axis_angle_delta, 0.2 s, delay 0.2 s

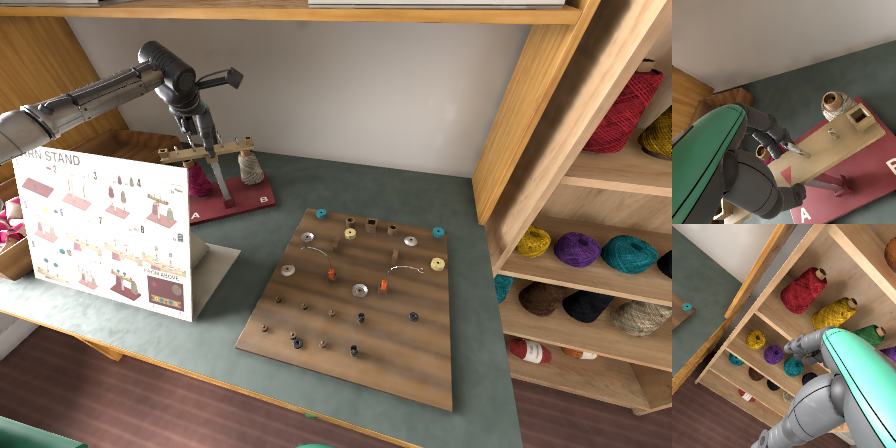R 352 -371 435, 0 0 -100, 100 0 0, 96, tips 15 -12 123, 21 106 124, 4 106 125, -13 107 122, -28 104 102. L 643 447 197, -2 5 -100, -85 -53 -1, 35, tips 16 -20 125, 24 -70 126, 6 -70 125, -10 -43 56, -22 -41 51. Base. Head 12 39. Camera 126 18 507, 70 17 -70, 21 -98 -2

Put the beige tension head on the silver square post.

right position: 0.0 0.0 0.0; thumb: 0.0 0.0 0.0; index: 0.0 0.0 0.0; ring: 0.0 0.0 0.0
left position: -0.1 -0.1 -0.9; gripper: 2.0; thumb: 0.0 -1.6 -0.3; index: -0.1 0.7 -0.1; middle: 0.1 0.7 -0.2; ring: 0.0 0.0 0.0; little: 0.0 0.0 0.0
base: 0.0 0.0 0.0
head: 0.1 0.0
